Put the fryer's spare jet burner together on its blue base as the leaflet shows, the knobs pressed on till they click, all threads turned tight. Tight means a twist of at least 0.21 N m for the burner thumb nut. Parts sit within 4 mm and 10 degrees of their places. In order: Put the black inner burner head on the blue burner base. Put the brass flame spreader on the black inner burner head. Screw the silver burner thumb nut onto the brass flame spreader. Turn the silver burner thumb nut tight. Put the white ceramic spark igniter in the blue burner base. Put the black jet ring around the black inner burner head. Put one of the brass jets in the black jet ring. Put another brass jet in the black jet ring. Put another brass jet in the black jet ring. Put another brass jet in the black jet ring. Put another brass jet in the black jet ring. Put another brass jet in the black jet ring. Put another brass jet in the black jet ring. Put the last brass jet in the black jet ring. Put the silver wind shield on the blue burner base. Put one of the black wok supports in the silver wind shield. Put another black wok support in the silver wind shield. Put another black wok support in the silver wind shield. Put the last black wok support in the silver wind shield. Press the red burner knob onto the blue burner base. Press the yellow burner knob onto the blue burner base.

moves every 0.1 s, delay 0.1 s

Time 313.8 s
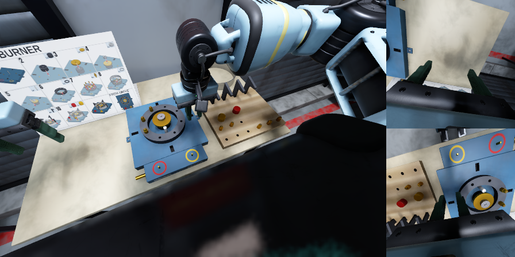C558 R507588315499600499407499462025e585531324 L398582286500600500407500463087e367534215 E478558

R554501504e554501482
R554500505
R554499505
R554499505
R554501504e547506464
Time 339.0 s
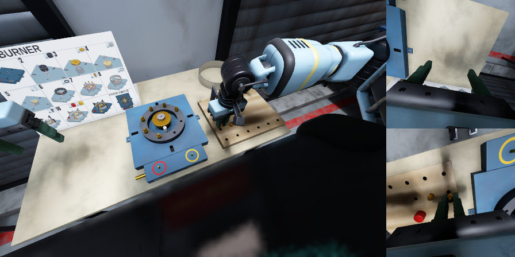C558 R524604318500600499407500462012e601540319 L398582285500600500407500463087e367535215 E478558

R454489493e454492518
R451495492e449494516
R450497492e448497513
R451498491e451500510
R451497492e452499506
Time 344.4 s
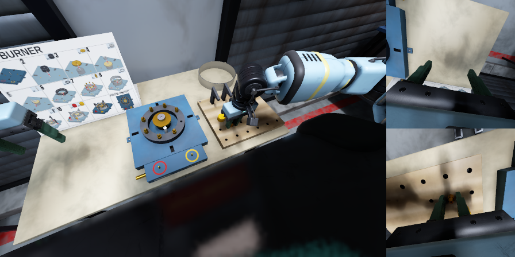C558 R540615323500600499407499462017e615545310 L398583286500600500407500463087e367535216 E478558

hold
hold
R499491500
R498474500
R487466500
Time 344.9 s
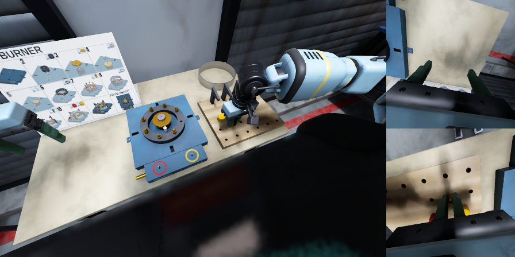C558 R540610323500600499407499462012e615544310 L398583286500600500407500463087e367535215 E478558

R469470500
R455480501
R448491501e451495527
R445498501e449497524
R444500501e446499520
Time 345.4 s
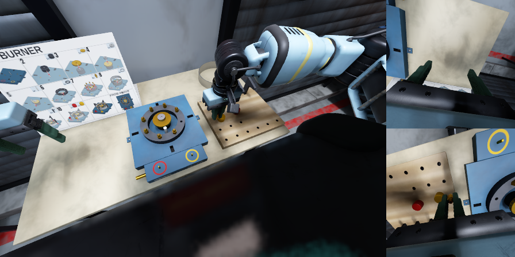C558 R516601324500600499407500462012e594541322 L398583286500600500407500463087e367535216 E478558

R444500501e445500516
R445500501
R452503500
R465508500501500501500
R481510500
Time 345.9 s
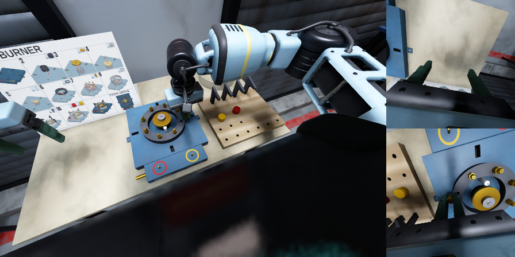C558 R490602323500600499407500462012e568541327 L398583286500600500407500463087e367535215 E478558

R493505501
hold
hold
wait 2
R500501499
R500502499
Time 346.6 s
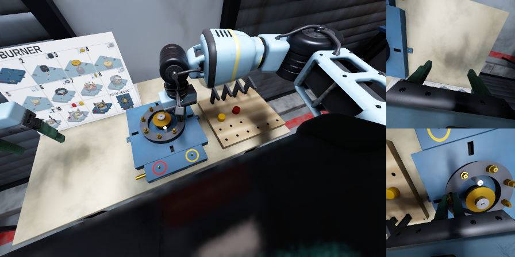C558 R488603323499600500407499462012e566542327 L398583286500600500407500463087e367535215 E478558

R500504500
R500505500
R500506500
R500506500
R500506500
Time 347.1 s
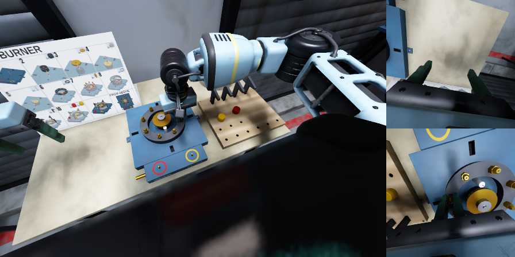C558 R488606323499600500407499462012e566544327 L398583286500600500407500463087e367535215 E478558

R500505500
R500503500
hold
hold
R500501500500500500517
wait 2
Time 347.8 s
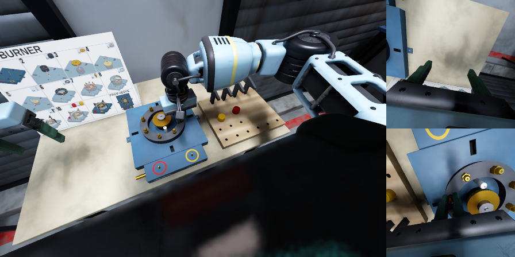C558 R488607323500600500407499462019e565545327 L398583286500600500407500463087e367535215 E478558

hold
R501496500
R501481501500501500500
R503466505500506500500
R510464518500523500500
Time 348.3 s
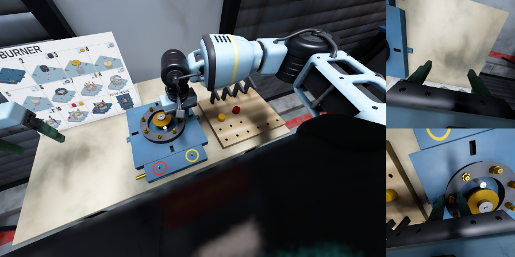C558 R488602324499600500407499464029e566541327 L398583286500600500407500463087e367535215 E478558

R517471531499540500500e515484499
R523484541499547500500e519489498
R526497545500548499500e517497498
R526507546500548499500e515503498
R526511546500548500500e511505499
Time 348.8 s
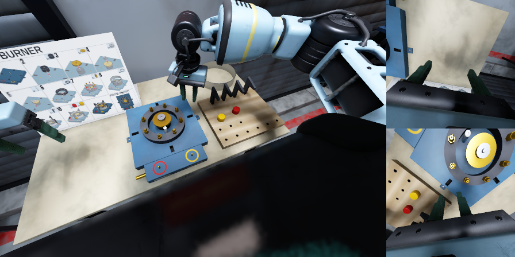C558 R499593343500600499408500538029e575538326 L398583286500600500407500463087e367535216 E478558

R525511547500548500500e508505499
R526512547500549500500e506506499
R525513546500548500500e501506500
R525513546500548499500
R525512546500548499500
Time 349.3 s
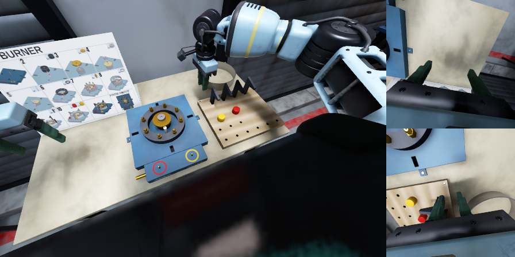C558 R513600369499600498474502596029e577541326 L398583286500600500407500463087e367535216 E478558

R523513543501545500500
R518516533501535500500
R512516522501524499500
R505509511501512499500
R500503503
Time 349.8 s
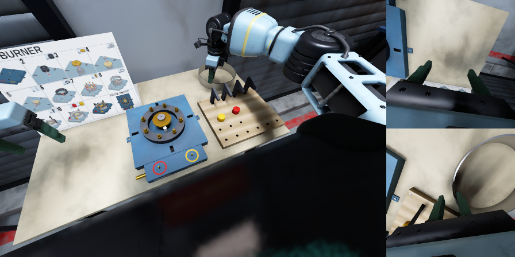C558 R523607387500600499538501592029e571545327 L398583286500600500407500463087e367535215 E478558

hold
hold
R500508500
R501516500
R501519500500499500500
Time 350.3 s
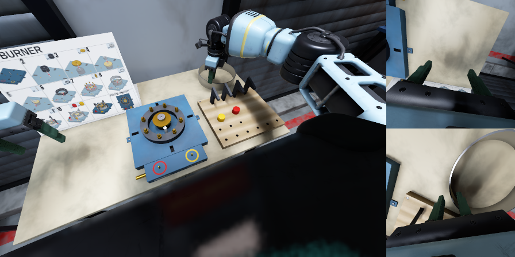C558 R523610387500600500539500592029e571546327 L398583286500600500407500463087e367535216 E478558

R500516500
R500510499
hold
R500500500
hold
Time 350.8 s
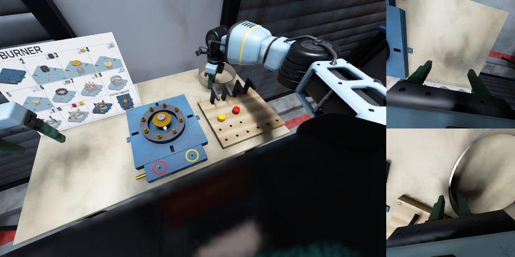C558 R523615387500600500538500592029e570548327 L398583286500600500407500463087e367535216 E478558

R500500500500500500470
R500500500
hold
hold
R499497500
R499483500
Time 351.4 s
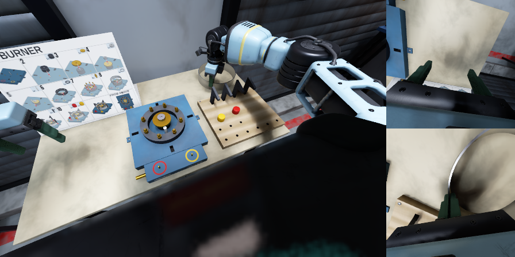C558 R523615387500600500539500592002e570548327 L398583286500600500407500463087e367535216 E478558

R499465500
R500449500
R499441498
R493443490
R485452480
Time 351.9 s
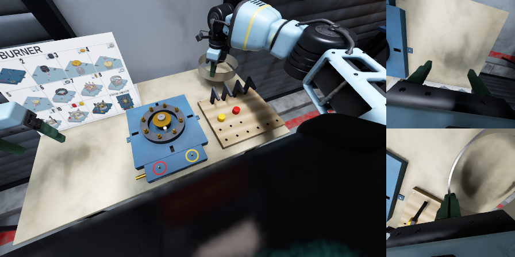C558 R523594386499600498539502592002e572537327 L398583286500600500407500463087e367535215 E478558

R476469469
R470483461e506489498
R467494456e502492499
R466497455
R465499454
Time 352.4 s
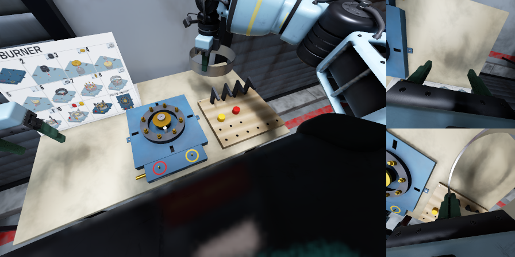C558 R508583366500600498539502592002e574532326 L398583286500600500407500463087e367535215 E478558

R465499455
R466499455
R466499455
R466499455
R466499456
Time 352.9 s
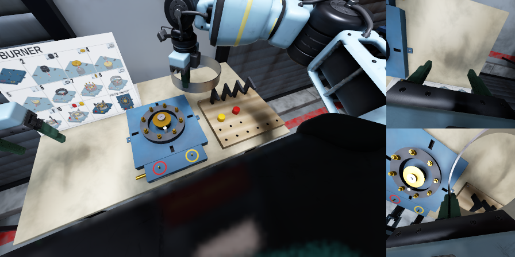C558 R490583341499600498539502592002e565532327 L398583286500600500407500463087e367535215 E478558

R467498456
R467498456e469494497
R466498455e465492495
R466500455e462494493
R467506457
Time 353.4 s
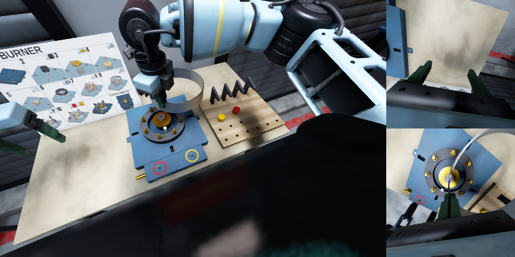C558 R471583316499600497539503592002e547530325 L398583286500600499407500463087e367535215 E478558

R470514461
R478530471
R487541483
R495541493
R499532499
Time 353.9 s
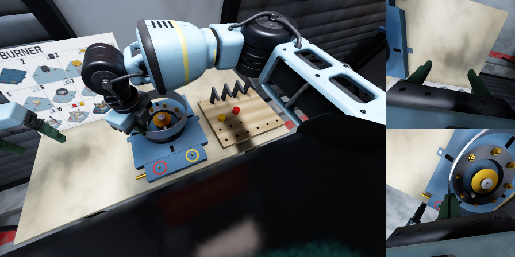C558 R460598300499600497538503592002e535540322 L398583286500600500407500463087e367535216 E478558

R500517501
hold
hold
R501497501503500499500
hold
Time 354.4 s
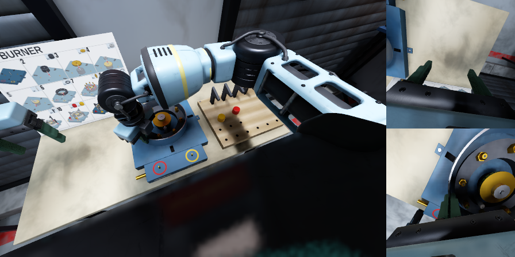C558 R459605300499600497538503592002e535542322 L398583286500600500407500463087e367535216 E478558

R501498501503500498500
R502499500504501497500
R503499500505501496500
R503501500
R501503501
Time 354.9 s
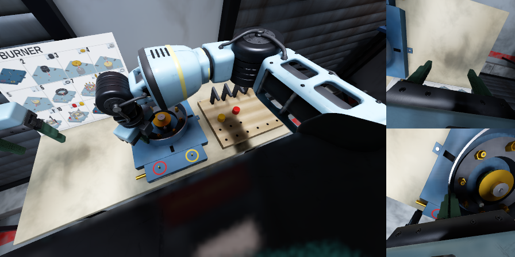C558 R460605300502600501539498592002e533541321 L398583286500600500407500463087e367535216 E478558

R501504501
R500504500
R500503500
R500502500
R501501500
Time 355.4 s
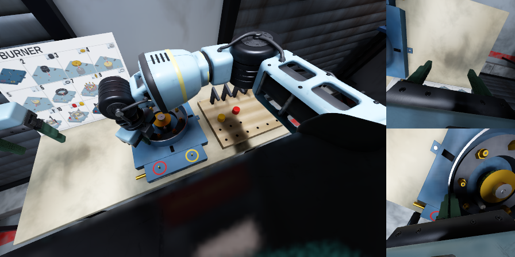C558 R460608300502600501539498592002e533543321 L398583286500600500407500463087e367535216 E478558

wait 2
R501500500
R500498500
R500495499
R500494499
R499494500
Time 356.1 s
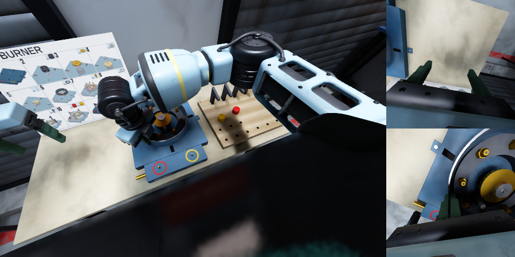C558 R460607300502600501539498592002e533542321 L398583286500600500407500463087e367535215 E478558

hold
R500500500
R500503500
R500504500
hold
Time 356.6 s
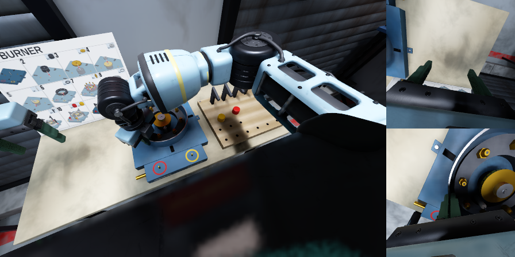C558 R460608300502600501539498592002e533543321 L398583286500600500407500463087e367535216 E478558

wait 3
R501502500
R500502500
R500501501
R501501500
hold
hold
R501501499
R500501499
hold
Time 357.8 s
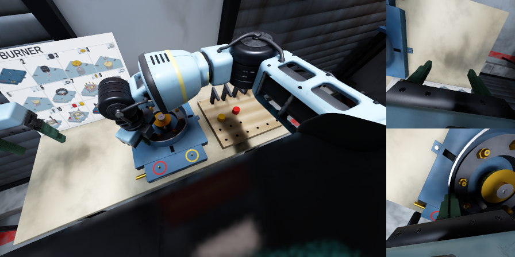C558 R460608300502600501539498592002e533543321 L398583286500600500407500463087e367535216 E478558

R499501499
R498500500
R499500501
hold
R500501502
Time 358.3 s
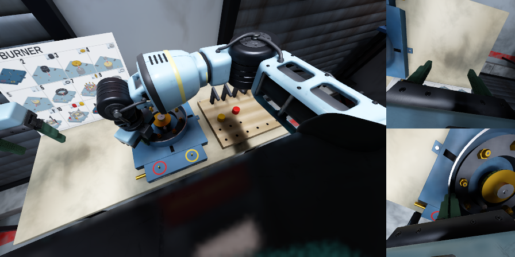C558 R460608300502600501539498592002e533543321 L398583286500600500407500463087e367535216 E478558

R501501503
R502500503
R503501502
hold
R503501500
